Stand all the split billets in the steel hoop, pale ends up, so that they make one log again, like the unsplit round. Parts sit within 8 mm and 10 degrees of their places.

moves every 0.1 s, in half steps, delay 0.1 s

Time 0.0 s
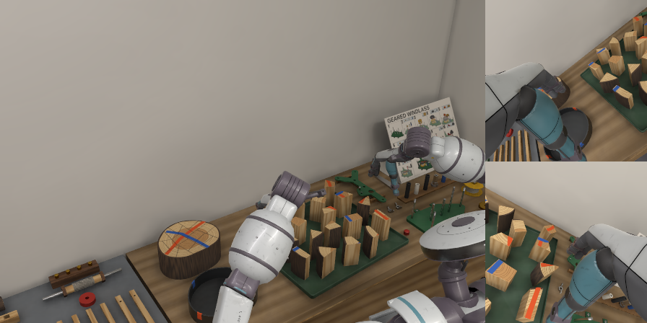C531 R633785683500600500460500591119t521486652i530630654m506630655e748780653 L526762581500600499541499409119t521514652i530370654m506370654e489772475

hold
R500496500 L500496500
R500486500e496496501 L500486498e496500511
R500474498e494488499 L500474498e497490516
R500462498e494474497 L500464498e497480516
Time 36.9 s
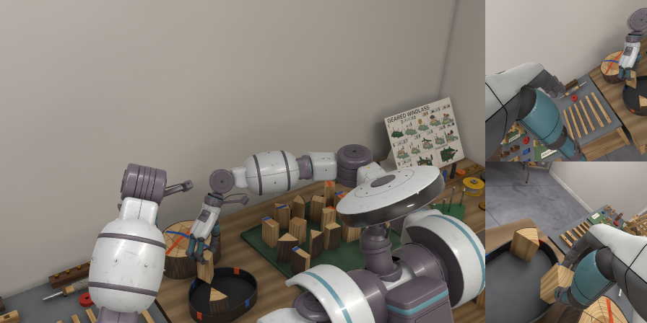C531 R471806605500600499439499420038t522528653i530586654m506587654e593743640 L440715517500600499552499415119t521514652i530370654m506370654e443736409

R495552503500502500500e494530497
R495540505e494522497
R498532502e496516499
R500516500
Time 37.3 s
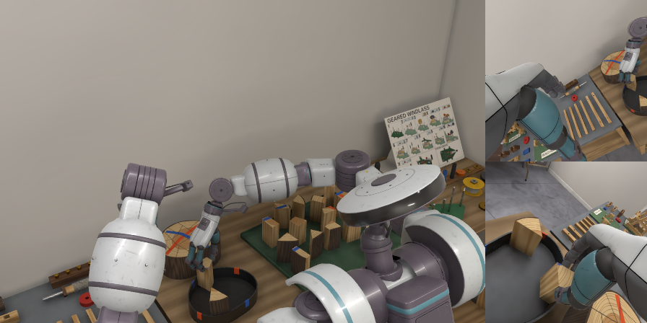C531 R470815606501600499439499421038t522528653i530586654m506587654e592748640 L440715517500600499552499415119t521514652i530370654m506370654e444735409

R500508500
Rt500518496
hold
hold
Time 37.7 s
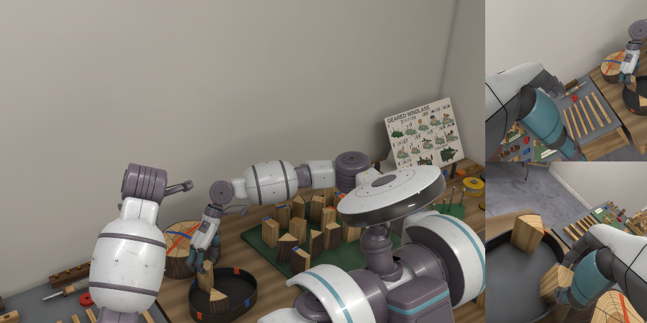C531 R470817606500600499439499421038t523528653i530586654m506587654e592748640 L441715517500600499552499415119t521514652i530370654m506370654e443736409

Rt500509498i500494499m500497499
Rt501500500i500500501m500499500
Ri500501500m500501500
Rt500499500
Ri500501499m500501500
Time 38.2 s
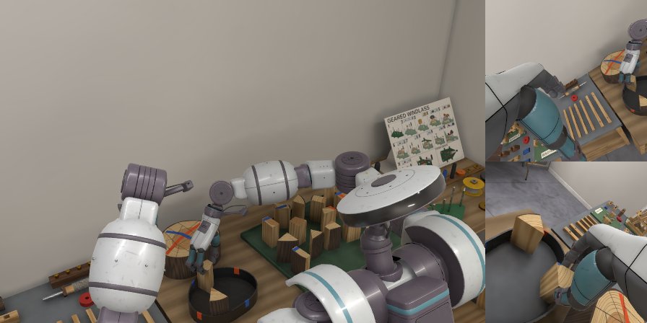C531 R470817606500600499439499421041t523526653i530587655m506587654e592749640 L440715517500600499552499415119t521514652i530370654m506370654e443736409

Rt499499500i500501500m500502500
Rt500496500i500506500m500506500
Rt499491500i500509500m500509500
Rt499493500m500507500
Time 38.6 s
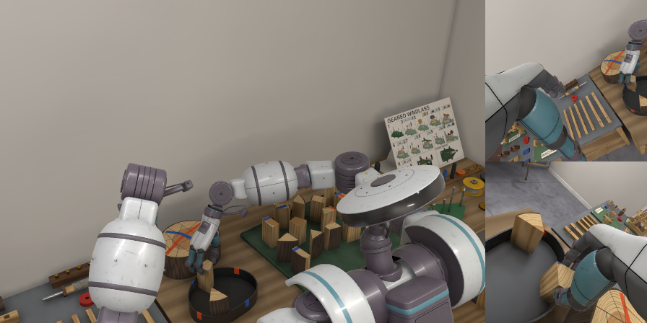C531 R470818606500600499439499421044t523525653i530589654m506590654e592749640 L440715517500600499552499415119t521514652i530370654m506370654e443736409

Rt499496500i500504500
hold
hold
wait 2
R500484500
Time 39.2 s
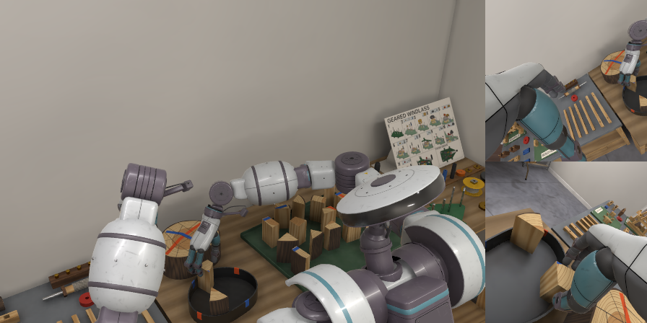C531 R470818606500600499439499421058t522518653i530597654m506597654e592749640 L440715517500600499552499415119t521514652i530370654m506370654e443736409

R500454500500502500500
R502434500500512500500e513456506
R508436501500528498500e529440509 Le503498496
R523446510500546498500e554430516
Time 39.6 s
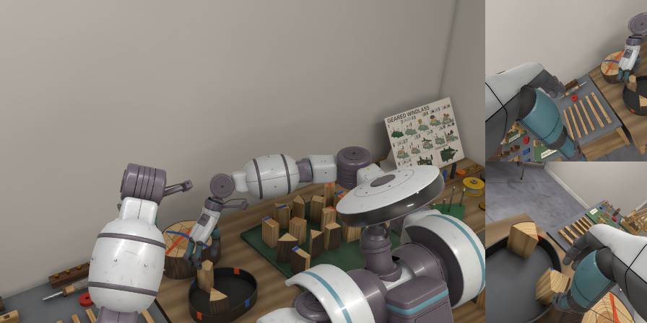C531 R470808606500600499434500425058t522518653i530597654m506597654e593744641 L440716517500600499552499415119t521514652i530370654m506370654e443736409

R545454520500562500500e584416519
R566470530500568500500e599408516
R573482533500568500500e595396505
R573496533500566500500e582406498
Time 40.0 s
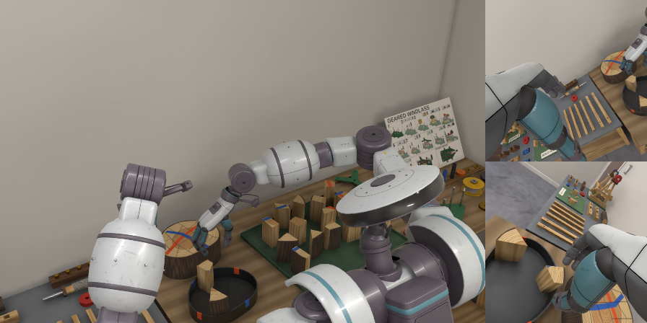C531 R480800611501600500408501460058t522518653i530597654m506597654e608727644 L440715517501600499552499415119t521514652i530370654m506370654e444736409

R568500530502564500500e569414490
R564500530502560500500e564444493
R565500532500562498500e561478499
R573502537500568498500e564498503
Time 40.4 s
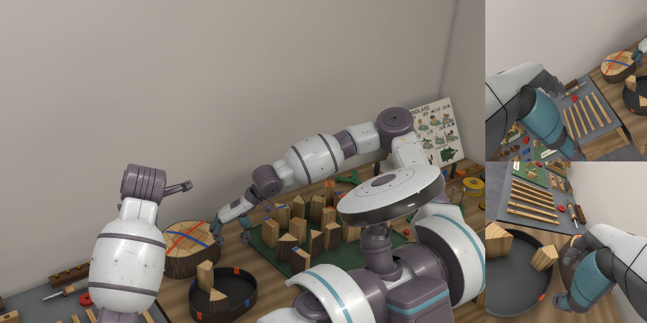C531 R494800618500600500400500504058t522518653i530597654m506597654e624710643 L440715517501600499552499415119t521514652i530370654m506370654e444735408

R577502538502572500500e560502503
R576494540504574501500e551494499
R578500538502574498500e541498499
R577502538502574498500e531496497 Le497504504
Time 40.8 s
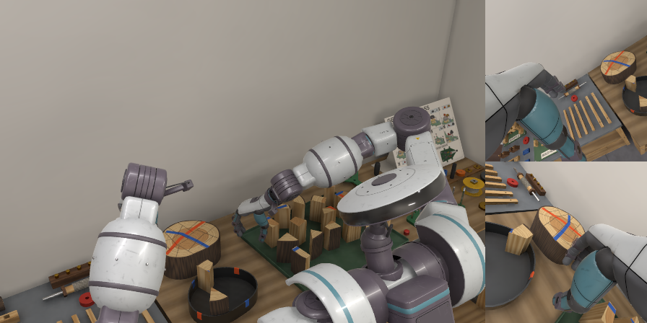C531 R510800626500600500415500553058t522518653i530597654m506597654e637710643 L441715517500600499552499415119t521514652i530370654m506370654e444735408

R577502538502574498500e519490495
R578506538502574498500e514498499
R578506540502574498500e510500500
R577512538501572496500
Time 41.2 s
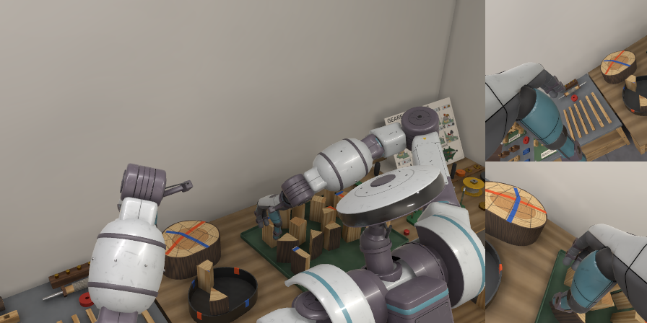C531 R526800633499600501453498588058t522518653i530597654m506597654e644710643 L440715517500600499552499415119t521514652i530370654m506370654e444735409

R569518533501564496500e496504501
R554514526503554496500e492502501 Le497504506
R534508516503534496500e492500501
R515506507501516496500e490500500
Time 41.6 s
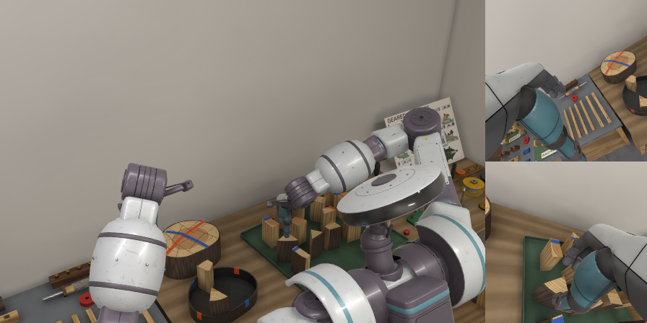C531 R539803640499600502494498600058t522518653i530597654m506597654e645710643 L440715517500600499552499415119t521514652i530370654m506370654e444735408

hold
hold
hold
hold
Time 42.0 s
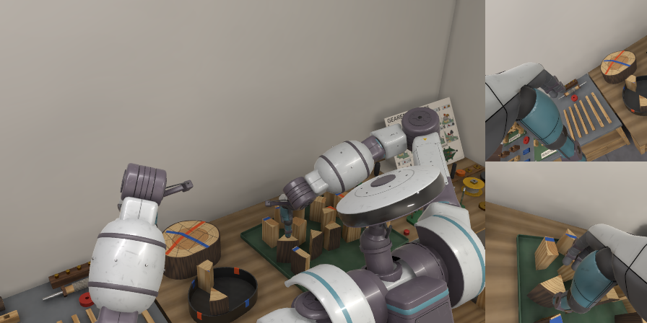C531 R540803640501600503498497600058t522518653i530597654m506597654e644710643 L440715517500600499552499415119t521514652i530370654m506370654e444735409

R500522502
R502542502
R504554503
R501550504e487522506
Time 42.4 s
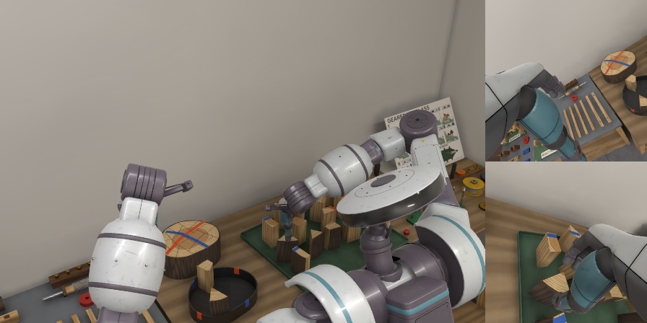C531 R540808641501600502497498600058t522518653i530597654m506597654e643713644 L440715517500600499552499415119t521514652i530370654m506370654e444735409

R500544502e489520506
R500530500e491516505
R500518498
hold
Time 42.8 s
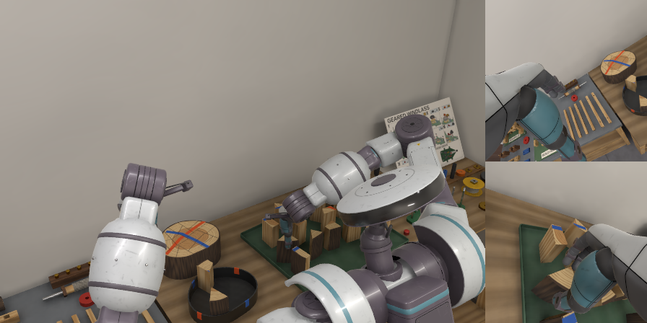C531 R541817641501600502497498600058t522518653i530597654m506597654e641718645 L440716517500600499552499415119t521514652i530370654m506370654e444735408

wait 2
Rt500503500i500499500m500499500
Rt500507500i500495500m500495500
hold
Ri500496500m500495500
Rt499504500i500496500m500495500
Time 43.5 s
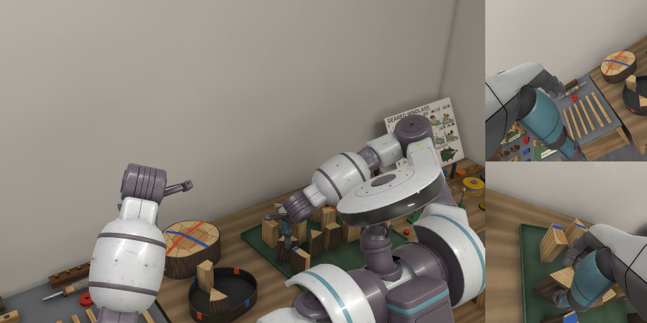C531 R540817641501600503497497600050t522523653i530593654m506593654e641718645 L440715517500600499552499415119t521514652i530370654m506370654e444735408

Ri500496500m500495500
Rt500503500i500496500m500495500
Rt500499500i500496500m500501500
Rt500504499i500499500m500499500
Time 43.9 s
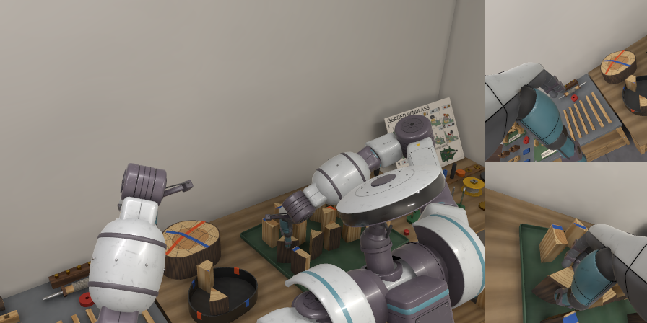C531 R540817641501600503497497600043t521526653i530589654m506588654e641718645 L440715517500600499552499415119t521514652i530370654m506370654e444735408

Rt501511498i500495499m500498499
Rt501518496i500492498m500494498
Ri500490498
R500494500t501516497i499490498m501492498
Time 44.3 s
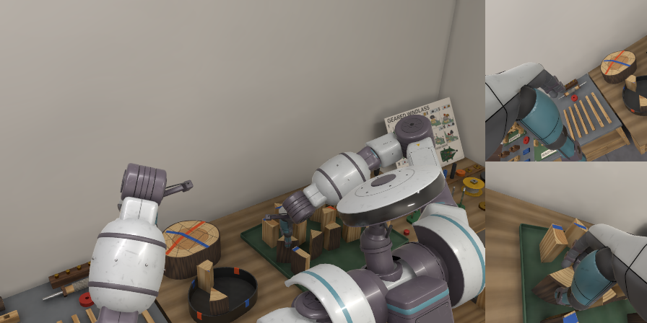C531 R540817641501600503497497600039t522529653i530587654m505589654e641718645 L440715517500600499552499415119t521514652i530370654m506370654e444735408

R500464500
R500428500e514460488
R500394500e522438481
R500378498500498498500e528440481
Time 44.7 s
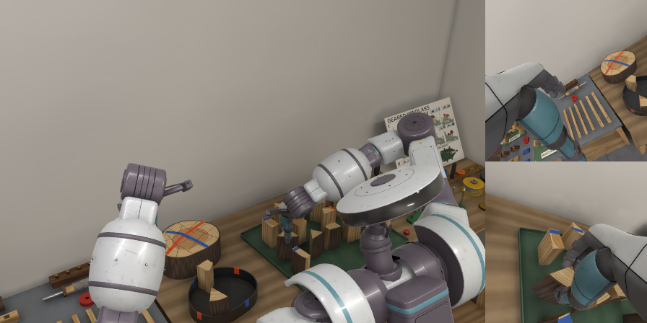C531 R540812641501600503498497600038t522529653i530586654m505588654e643714644 L440716517500600499552499415119t521514652i530370654m506370654e444735408

R494396497500488498500e531454483
R489432494498474498500e533470488
R477462490498454498500e534488492
R466470486498438500500e538496493
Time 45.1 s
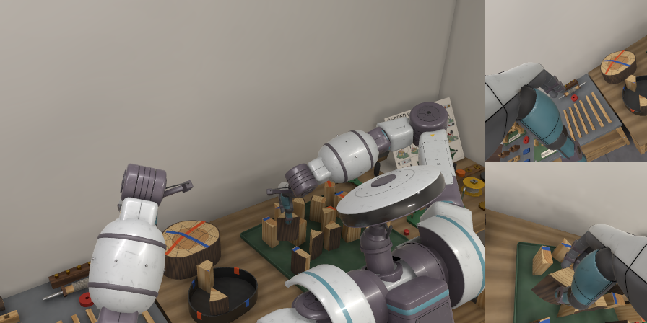C531 R539789640501600503489498599038t522529653i530586654m505588654e649705641 L440715516500600499552499415119t521514652i530370654m506370654e444735408

R459482480498430500500e535506496
R453488477498426500500e529510499
R452494475498424500500e522516502
R449496477496424501500e516516503
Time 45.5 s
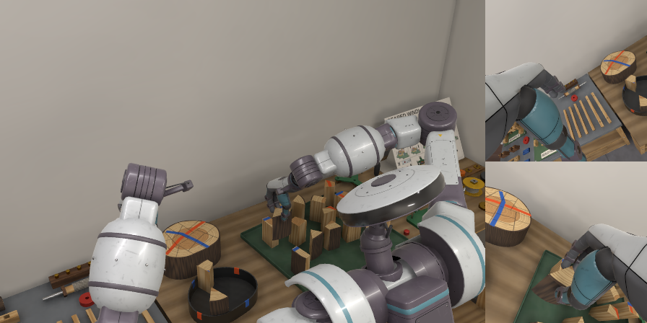C531 R531785636502600502444499583038t522529653i530586654m505588654e655705640 L440715517500600499552499415119t521514652i530370654m506370654e444735408

R449502477496424501500e507518505
R451502479496424501500e495520507
R451500477496426501500e484520509
R451500477495428503500e474524512
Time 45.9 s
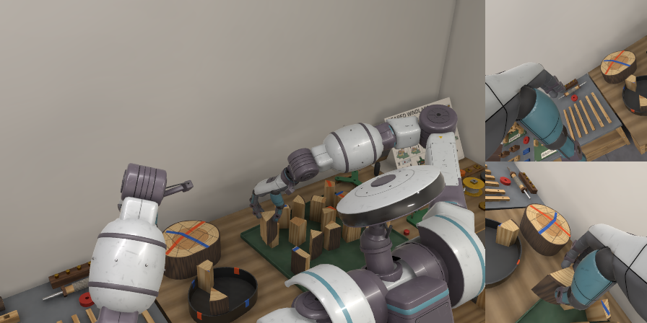C531 R521785631502600502409502542038t522529653i530586654m505588654e655707641 L440715517500600499552499415119t521514652i530370654m506370654e444735409

R451500477498428502500
R451502479498428502500
R449502479496426501500
R449502479496426501500
